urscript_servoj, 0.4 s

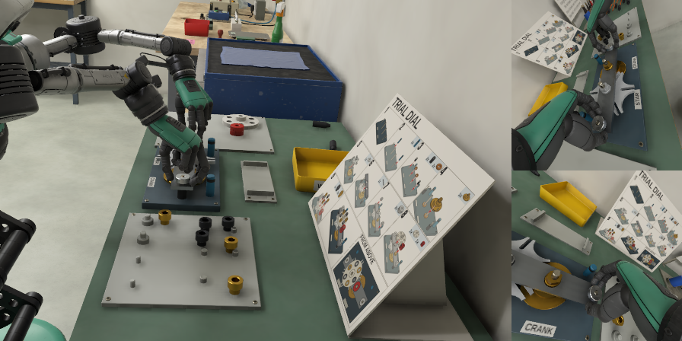R joints 139 37 -113 114 76 -75 90, 546 -82 54, -1 1 -100, 98 -19 -1, 34, tips 16 21 125, 25 71 125, 7 70 125, -10 41 58, -22 41 52. L joints 127 62 -103 104 112 -58 -19, 548 171 56, -1 1 -100, -52 85 1, 34, tips 15 -22 125, 24 -71 126, 6 -71 126, -10 -40 65, -22 -40 57. Torso joints 134. Base. Camera 576 -1062 505, 11 91 -40, 99 -8 9
servoj([2.4310, 0.6396, -1.9737, 1.9962, 1.3269, -1.3022, 1.5766]) # right
rq_move(165) # right
set_thumb([0.016, 0.021, 0.125]) # right
set_index([0.025, 0.071, 0.125]) # right
set_middle([0.007, 0.070, 0.125]) # right
set_ring([-0.010, 0.041, 0.058]) # right
set_little([-0.022, 0.041, 0.052]) # right
servoj([2.2123, 1.0742, -1.7974, 1.8206, 1.9617, -1.0119, -0.3396]) # left
rq_move(166) # left
set_thumb([0.015, -0.022, 0.125]) # left
set_index([0.024, -0.071, 0.126]) # left
set_middle([0.006, -0.071, 0.126]) # left
set_ring([-0.010, -0.040, 0.065]) # left
set_little([-0.022, -0.040, 0.057]) # left
set_torso([0.134])
set_base([0.000, 0.000, 0.0000])

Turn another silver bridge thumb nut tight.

servoj([2.3305, 0.8613, -1.9062, 1.9802, 1.5281, -0.9285, 0.6224]) # right
rq_move(166) # right
set_thumb([0.016, 0.022, 0.125]) # right
set_index([0.025, 0.070, 0.125]) # right
servoj([2.3644, 1.0580, -1.9278, 2.0579, 1.3831, -1.0684, 0.8092]) # left
set_index([0.024, -0.072, 0.126]) # left
set_middle([0.006, -0.070, 0.126]) # left
set_ring([-0.010, -0.040, 0.066]) # left
set_little([-0.022, -0.040, 0.059]) # left
set_base([0.000, 0.000, 0.0003])
